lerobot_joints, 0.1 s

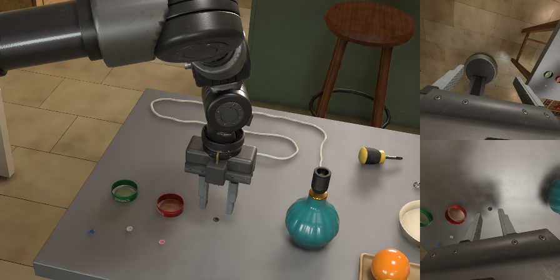R joints -47 112 7 95 -47 11 110, 380 -623 41, -1 0 -100, 0 -100 0, 36. L joints 136 -11 -121 95 -44 41 -160, 455 -51 278, 0 0 -100, 0 -100 0, 110. Torso joints 735. Camera -395 -759 739, 80 16 -58, 23 -97 5
{"right_j1.pos": -47.0, "right_j2.pos": 111.7, "right_j3.pos": 6.9, "right_j4.pos": 95.1, "right_j5.pos": -47.2, "right_j6.pos": 11.5, "right_j7.pos": 110.0, "right_grip.pos": 33, "left_j1.pos": 135.5, "left_j2.pos": -10.5, "left_j3.pos": -121.5, "left_j4.pos": 95.4, "left_j5.pos": -44.4, "left_j6.pos": 40.8, "left_j7.pos": -159.9, "left_grip.pos": 100, "t1.pos": 734.7}

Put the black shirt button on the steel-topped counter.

{"right_j1.pos": -48.5, "right_j2.pos": 111.8, "right_j3.pos": 7.5, "right_j4.pos": 94.9, "right_j5.pos": -46.1, "right_j6.pos": 11.0, "right_j7.pos": 110.2, "right_grip.pos": 33, "left_j1.pos": 135.5, "left_j2.pos": -10.5, "left_j3.pos": -121.5, "left_j4.pos": 95.3, "left_j5.pos": -44.4, "left_j6.pos": 40.9, "left_j7.pos": -159.9, "left_grip.pos": 100, "t1.pos": 734.7}
